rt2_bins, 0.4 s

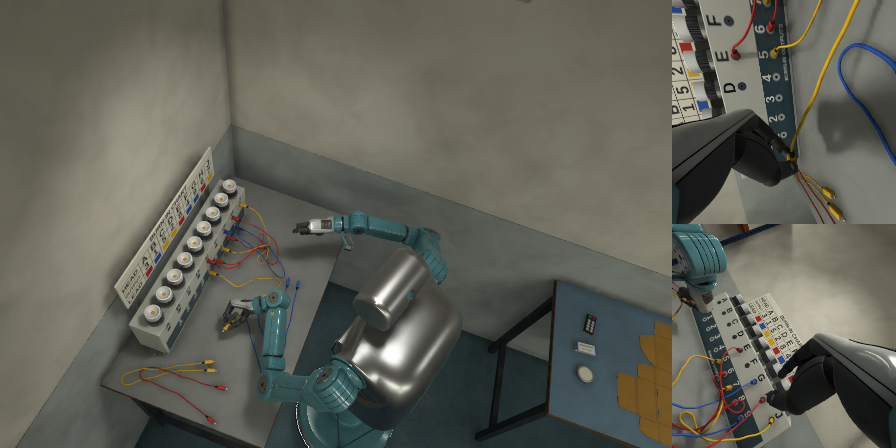R 518 -169 247, 65 29 -70, 39 66 64, 13, tips 15 27 124, 16 66 126, 6 44 74. L 502 219 91, -1 77 -64, -100 -1 -1, 0, tips 15 -35 124, 17 -57 125, 6 -44 64. Base. Camera -5 594 1726, 25 -50 -83, -78 -62 14

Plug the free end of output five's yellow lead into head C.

0 128 128 128 128 128 128 221 128 128 128 128 128 128 128 128 128 154 122 153 128 129 46 253 129 128 128 128 128 128 128 127 127 128 128 128
